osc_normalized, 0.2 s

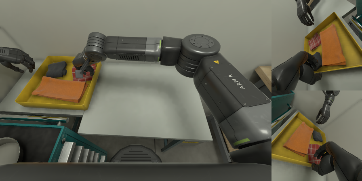R 459 237 116, 18 2 -98, 35 93 9, 21, tips 15 29 124, 21 65 125, 4 65 125, -12 66 122, -28 68 109. L 478 554 114, 16 18 -97, -32 94 12, 21, tips 15 -29 125, 21 -65 125, 4 -65 125, -12 -66 122, -27 -68 109. Base. Head 0 55. Camera 71 5 536, 56 0 -83, 0 -100 0

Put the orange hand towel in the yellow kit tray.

[0.027, 0.000, -0.023, -0.038, -0.020, 0.156, 0.55, 0.000, 0.000, 0.000, 0.000, 0.000, 0.000, 0.000, 0.000, 0.000, 0.000, 0.000, 0.000, 0.000, 0.000, 0.000, 0.018, 0.010, -0.016, 0.103, 0.007, -0.182, 0.55, 0.000, 0.000, 0.000, 0.000, 0.000, 0.000, 0.000, 0.000, 0.000, 0.000, 0.000, 0.000, 0.000, 0.000, 0.000, 0.000, 0.000, 0.000, 0.000, 0.000]
